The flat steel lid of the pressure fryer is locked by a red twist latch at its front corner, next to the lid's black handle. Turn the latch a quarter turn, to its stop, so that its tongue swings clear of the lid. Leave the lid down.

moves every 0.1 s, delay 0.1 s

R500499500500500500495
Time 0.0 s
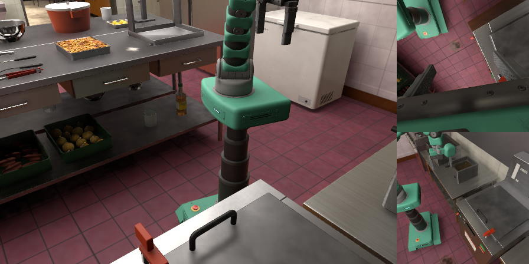C531 R545553448500600500536500407110e543494508

R497502496500495502500
R491505489499486505490
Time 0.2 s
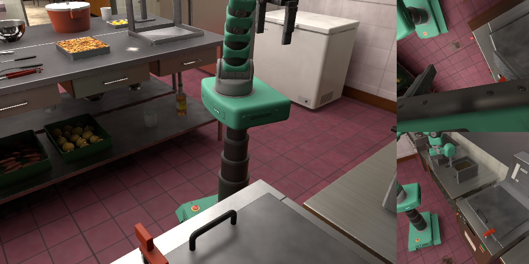C531 R545553448500600500537500407105e543494508

R485510480498476507500
R479515472498469510495
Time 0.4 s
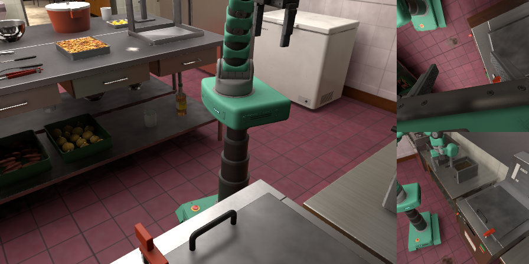C531 R543555445495600499549501413100e543495506

R474519466499466512500
R471521462500465513495
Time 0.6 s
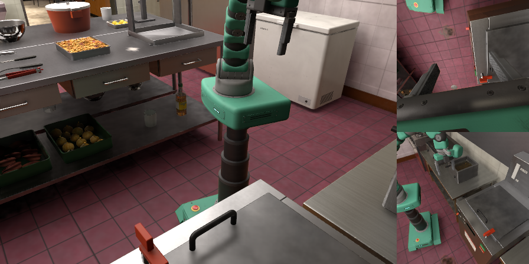C531 R538559438488599496569506428095e544498502

R469523461501466513500
R470525459502466514500
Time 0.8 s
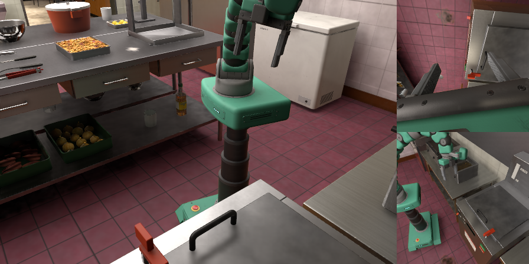C531 R531564430481598493584513448090e544502496

R471525460503466515500
R470525460504465515500
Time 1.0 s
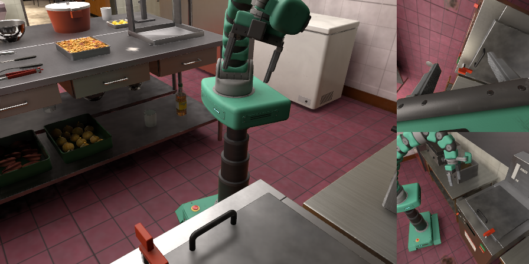C531 R524571419471595489594526477090e544510487

R470527461506466516500
R471526462507467517500
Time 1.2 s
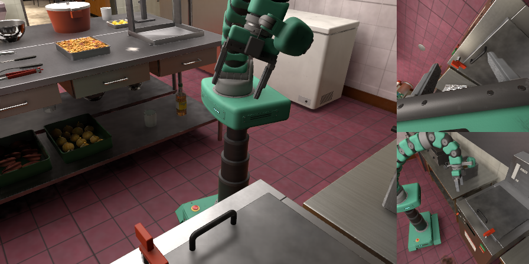C531 R518576413466593487594534497090e543513484

R472527462509468517500
R471529462510468517500
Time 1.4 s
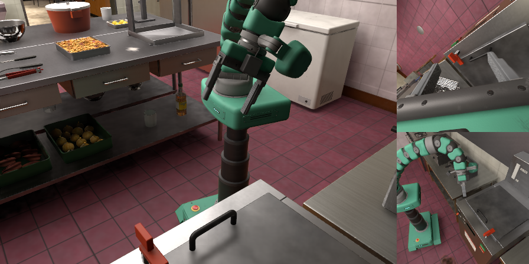C531 R512582405458589483587545522090e543519478

R471528464511469518500
R471530465512470519500
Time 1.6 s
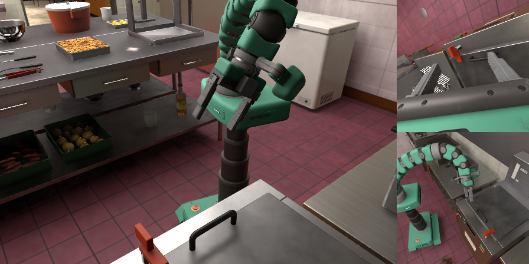C531 R506588397451585480573552545090e541526472

R472531465513471519500
R472532467515472519500e492539476
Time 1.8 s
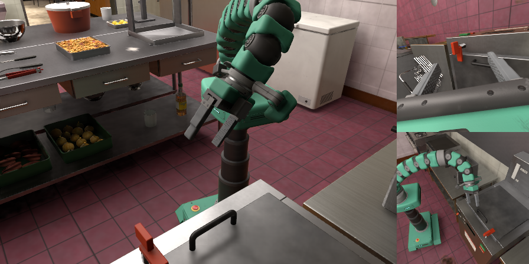C531 R500595389445580477553555564090e540534467

R473532467516473520500
R473533469517473521500
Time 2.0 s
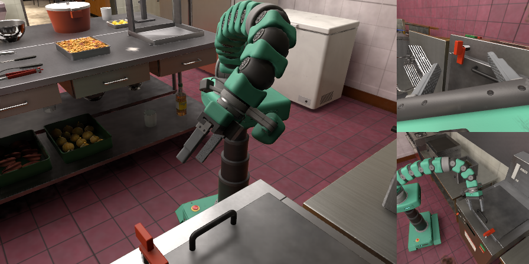C531 R494603382439575474531552580090e538543461

R471533471518475521500
R472535472519476521500
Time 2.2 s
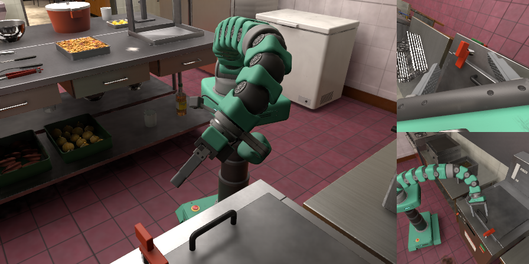C531 R488610376433569472507543590090e535553456

R474534474519478521500
R476531479518480520500
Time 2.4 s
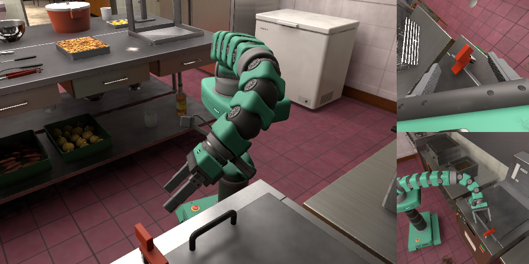C531 R480620369427561469481525595090e531570449

R480527484516484517500
R483521488512489513500
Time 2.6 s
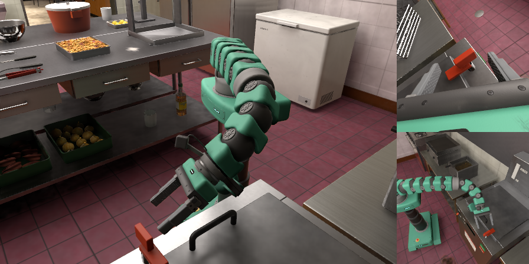C531 R475626365423555467467509594090e530579447

R488517491507493508500
R492509495503496504500
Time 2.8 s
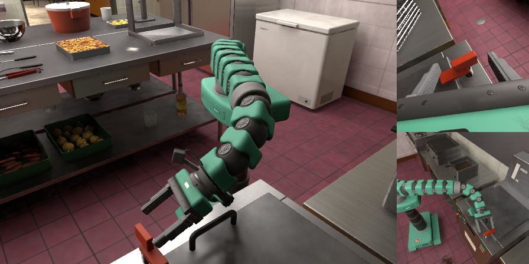C531 R473630364422553467462502592090e529583446

R496505498
hold
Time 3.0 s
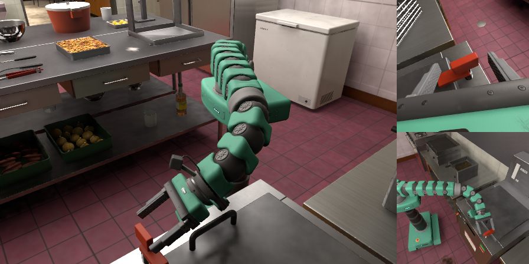C531 R471632363422552466460499592090e528586445

hold
R500498500
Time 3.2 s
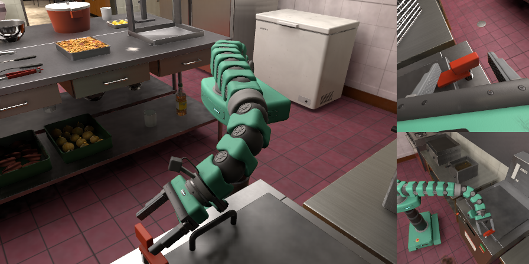C531 R471632363422552466460500592090e528586445

hold
R499500500500500500486
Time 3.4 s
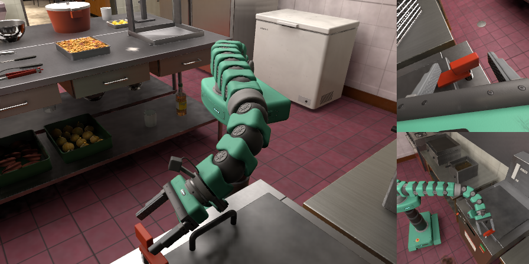C531 R471632363422552466460500592090e528586445

R496503499500498500500
R493506498499497500472
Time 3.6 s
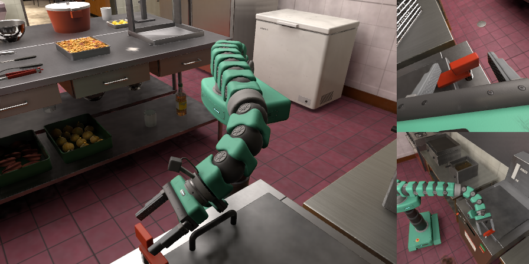C531 R471633363422552465459500591077e527587445

R493506499
R496504499500499500500
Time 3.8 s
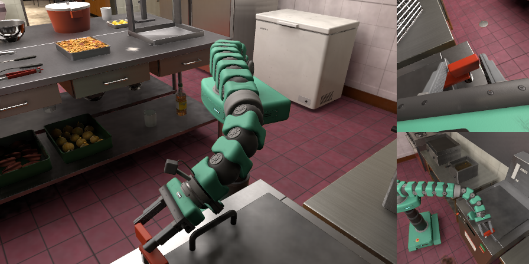C531 R469635362422551463458500591062e525587445

hold
hold
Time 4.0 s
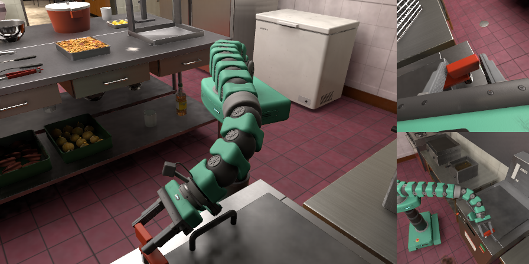C531 R468635362423551463457500590062e525587445

R501499500500500500460
R500499500500500500460
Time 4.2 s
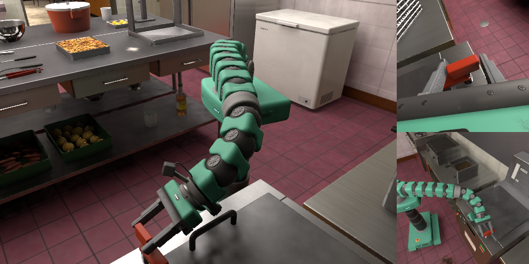C531 R468635362423551463457500590056e525587445

R501499500500500500490
R501499500500500500490
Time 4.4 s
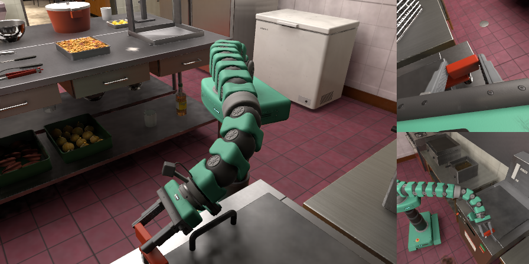C531 R468635362423551463457500590056e525587445

R501499500500500500490
hold
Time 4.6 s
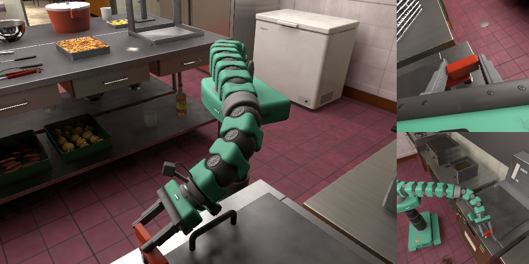C531 R468635362423551463457500590056e525587445

hold
hold
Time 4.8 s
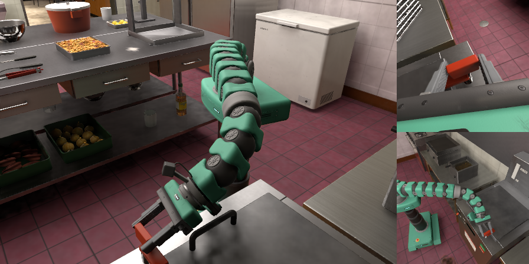C531 R468635362423552463457500590056e525587445

hold
R501499499500495500500
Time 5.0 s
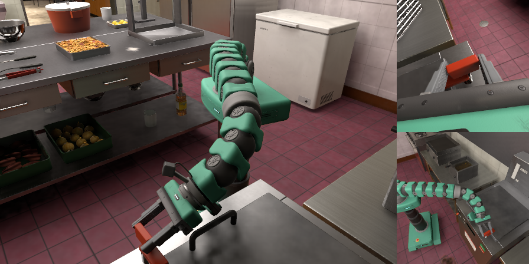C531 R468635362423552463457500590056e525587445

R501499499500490500500
R501499498500483500500
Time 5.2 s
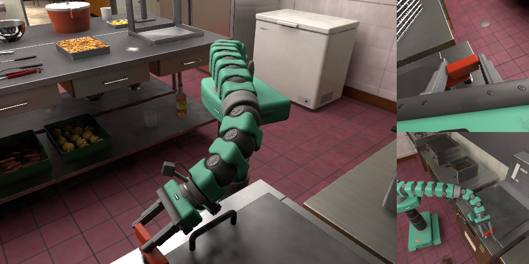C531 R468635362424551461455500589056e524586445

R501499498500479500500
R501499498500478500500
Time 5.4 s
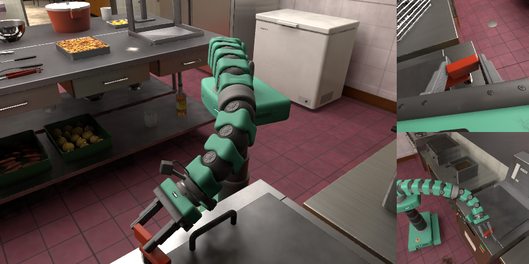C531 R468635361430551449441500581056e521578450

R501499498500478499500
R501499499500478499500
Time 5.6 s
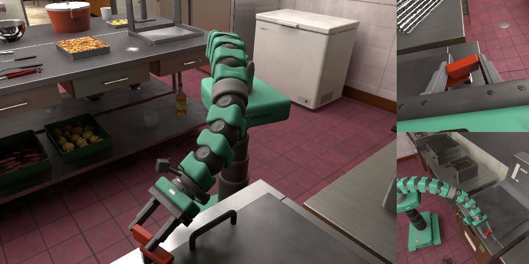C531 R468635361436551442432500574056e520576452

R501499499500478499500
R501499499500478499500
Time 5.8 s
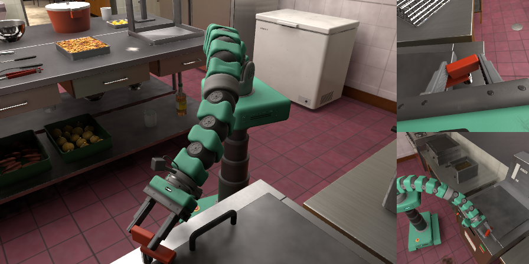C531 R469635361449551431420500560056e514571457

R501500499500479500500
R501500500501478500500
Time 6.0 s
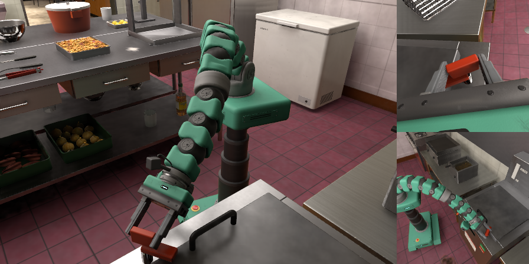C531 R469635360459551424412500548056e509570461

R502500500501478500500
R502500500501478500500
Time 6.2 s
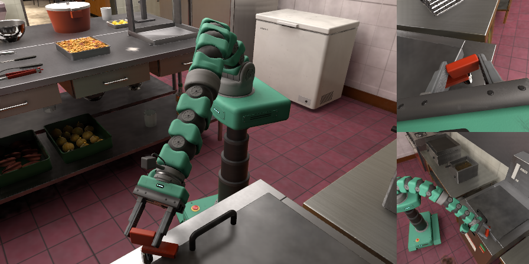C531 R470635360468551420407500537056e506570462

R502500501501478500500
R502500500501478500500
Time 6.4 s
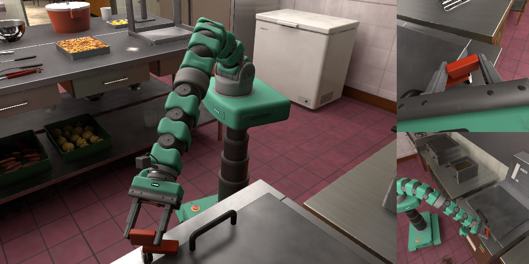C531 R470635360483551416402500520056e497570465

R503500500501478500500
R503500500500478500500
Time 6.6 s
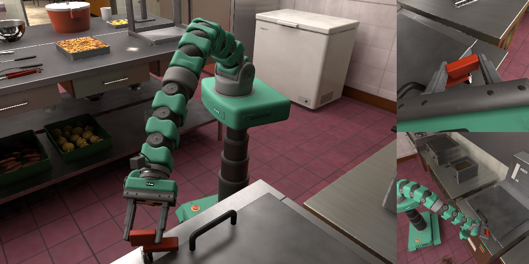C531 R470635360492551414400500509056e494570466

R503499500500478500500
R504499501500478500500
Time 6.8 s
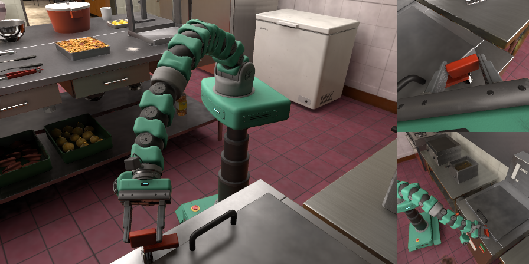C531 R471635360505551414400500494056e487571466

R504499501500478500500
R504499501500479500500
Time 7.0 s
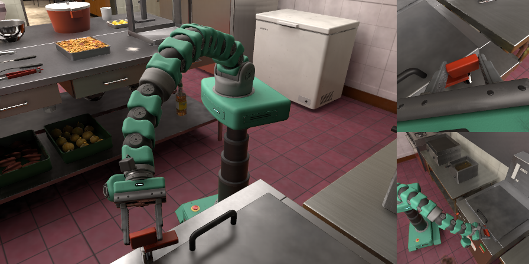C531 R471635360521551416403500476056e477574466

R504499501500481500500
R503499501501484500500
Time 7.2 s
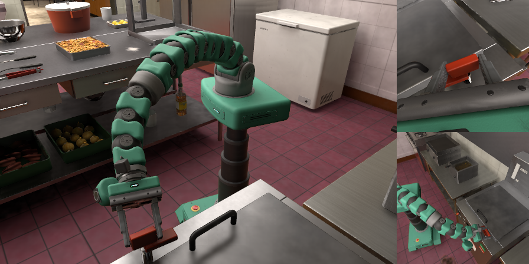C531 R471635360529551419406500467056e474576466

R503499501501487500500
R502499501500490500500
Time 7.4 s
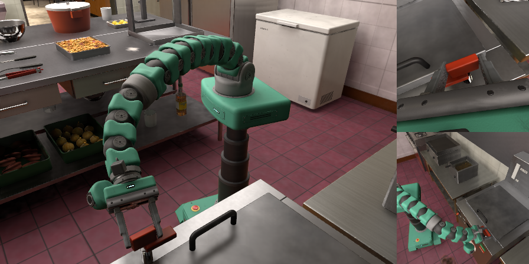C531 R471635360537551422410500457056e468583465

R502499501500493500500
hold
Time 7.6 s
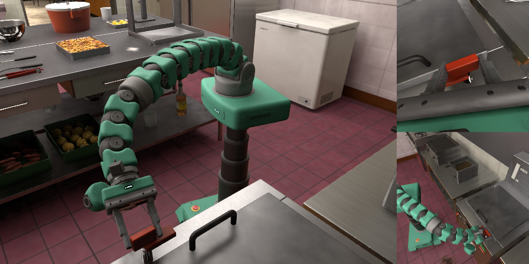C531 R472635360539551423411500455056e467584465

R502499501500495501500
hold
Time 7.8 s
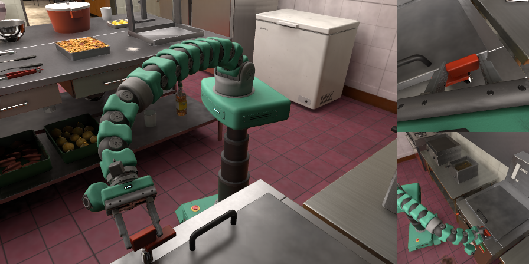C531 R472635360540551424411500454056e467584465

hold
R501499500500500500500
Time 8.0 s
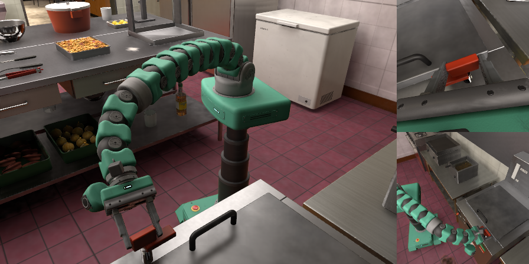C531 R472635360540552425412500453056e467585464

hold
hold
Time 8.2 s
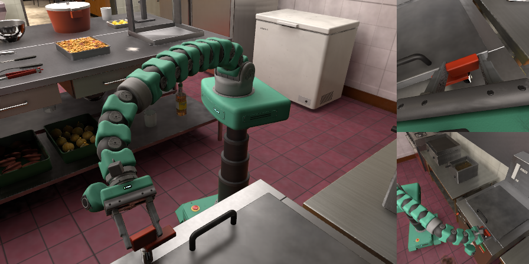C531 R471635360540552425412500453056e466585464

hold
hold
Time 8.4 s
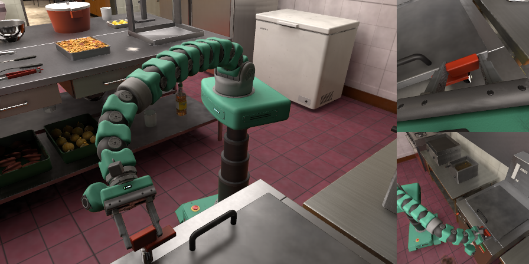C531 R471635360540552425412500453056e466585464

hold
hold
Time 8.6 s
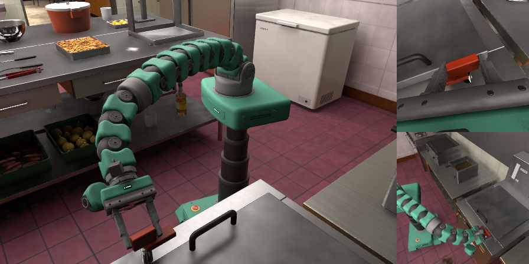C531 R471635360540552425412500453056e466585464

hold
R501499500500500500529
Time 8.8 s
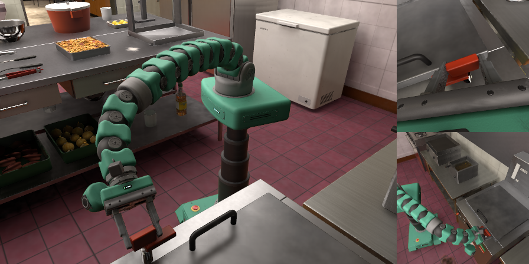C531 R471635360540552424412500453056e467585464

hold
hold
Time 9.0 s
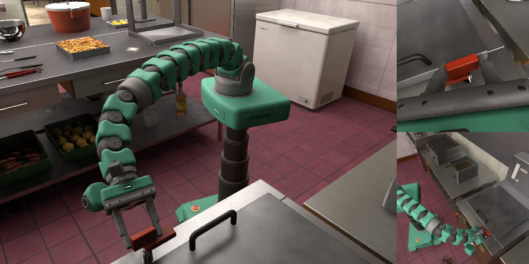C531 R471635360540552425412500453058e467585464

hold
R500497500500500500519
